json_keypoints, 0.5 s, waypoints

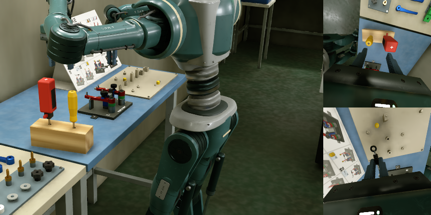R 507 -195 114, 0 0 -100, -99 -16 0, 12. L 312 330 274, 0 0 -100, 99 17 0, 56. Base. Camera -663 1384 734, 46 -80 -39, -86 -52 4
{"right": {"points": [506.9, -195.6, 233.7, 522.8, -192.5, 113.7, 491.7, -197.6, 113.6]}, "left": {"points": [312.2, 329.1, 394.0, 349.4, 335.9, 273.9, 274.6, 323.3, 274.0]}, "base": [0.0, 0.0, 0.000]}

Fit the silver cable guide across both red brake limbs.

{"right": {"points": [451.9, -19.0, 232.8, 462.0, -16.7, 112.8, 442.3, -20.1, 112.8]}, "left": {"points": [312.1, 329.0, 394.1, 349.3, 335.8, 274.1, 274.6, 323.3, 274.2]}, "base": [-0.1, 0.1, 0.000]}
